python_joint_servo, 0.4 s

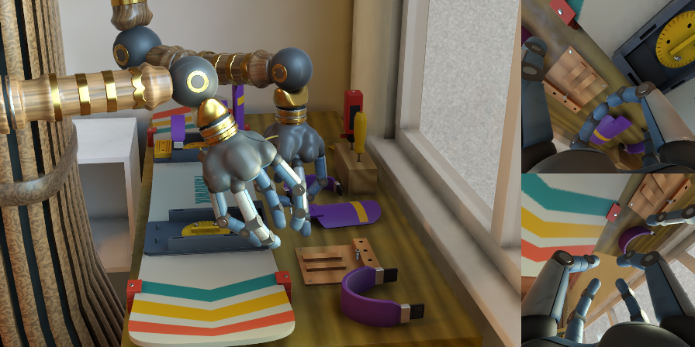R joints -27 -43 18 133 -2 -67 30, 375 -319 187, 45 -12 -88, 86 -21 47, 51, tips 0 -35 179, 35 0 179, 0 35 179, -35 0 179. L joints -21 1 -21 97 0 -98 47, 432 -71 114, 1 0 -100, -100 -9 -1, 3, tips 0 11 163, 131 0 168, 0 -12 163, -132 0 168. Torso joints 576. Base. Camera 264 -1424 743, 7 92 -38, 100 -8 -1
right.servo_j([-0.464, -0.743, 0.305, 2.316, -0.042, -1.167, 0.532])
right.gripper.move(0.051)
right.move_thumb(0.000, -0.035, 0.179)
right.move_index(0.035, 0.000, 0.179)
right.move_middle(0.000, 0.035, 0.179)
right.move_ring(-0.035, 0.000, 0.179)
left.servo_j([-0.366, 0.024, -0.367, 1.698, 0.008, -1.710, 0.821])
left.gripper.move(0.003)
left.move_thumb(0.000, 0.011, 0.163)
left.move_index(0.131, 0.000, 0.168)
left.move_middle(0.000, -0.012, 0.163)
left.move_ring(-0.132, 0.000, 0.168)
torso.move(0.576)
base.move(0.000, 0.000, 0.000)

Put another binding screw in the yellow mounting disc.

right.move_ring(-0.036, 0.000, 0.179)
left.servo_j([-0.414, -0.129, -0.417, 1.840, -0.054, -1.714, 0.856])
left.gripper.move(0.000)
left.move_thumb(0.000, 0.009, 0.162)
left.move_index(0.131, 0.000, 0.169)
left.move_middle(0.000, -0.008, 0.160)
